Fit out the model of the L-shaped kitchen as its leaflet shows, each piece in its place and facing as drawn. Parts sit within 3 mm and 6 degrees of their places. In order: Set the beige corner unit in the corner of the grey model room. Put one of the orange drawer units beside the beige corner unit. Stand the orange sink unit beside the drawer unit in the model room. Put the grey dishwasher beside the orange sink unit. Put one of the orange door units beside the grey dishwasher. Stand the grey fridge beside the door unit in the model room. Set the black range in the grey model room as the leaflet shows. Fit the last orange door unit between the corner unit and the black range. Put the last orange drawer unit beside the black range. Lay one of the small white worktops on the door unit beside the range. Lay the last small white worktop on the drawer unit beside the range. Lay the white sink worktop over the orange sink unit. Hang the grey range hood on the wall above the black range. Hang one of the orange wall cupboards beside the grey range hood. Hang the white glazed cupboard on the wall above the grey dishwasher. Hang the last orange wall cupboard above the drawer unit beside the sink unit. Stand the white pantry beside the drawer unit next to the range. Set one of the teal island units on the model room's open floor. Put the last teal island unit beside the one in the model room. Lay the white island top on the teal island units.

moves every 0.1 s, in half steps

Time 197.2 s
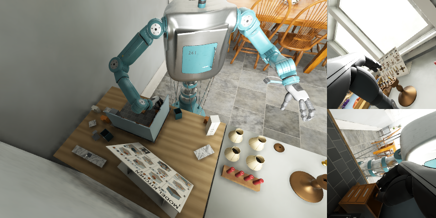C556 R482705393545589498533486593000t515539624i524553625m506553625e423643427 L643654344510585449483552584096t515512623i521394624m504394625e657653453

hold
hold
R510498487493506507500
R518500479486510511500
R516500484489508509500
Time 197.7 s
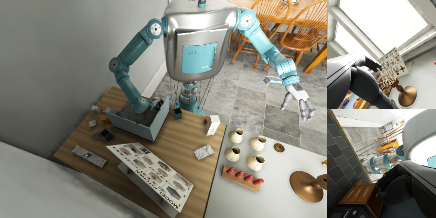C556 R484706390540591491537492592000t515539624i524553625m506553625e423643427 L643654344510585449483552584096t515512623i521394624m504394625e657653453

R504502496496504504500
hold
hold
R501504499
R501510499
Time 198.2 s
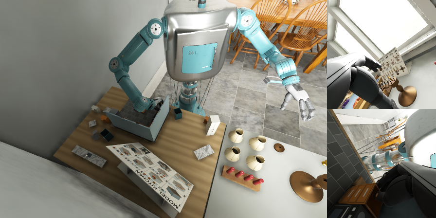C556 R484706389538592489539495592000t516539624i524553625m506553625e423643427 L643654344510585449483552584096t515512623i521394624m504394625e657653453

R503514500
R503512500
R503508500
hold
hold
